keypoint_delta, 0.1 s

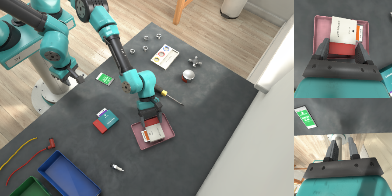R -278 747 486, 1 100 -1, -50 0 -87, 30. L 80 869 353, 22 65 -73, -95 -1 -30, 70. Camera 1708, 6 88 48, 100 -7 0

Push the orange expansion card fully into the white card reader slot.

R500500500 L501505501509500503489500497
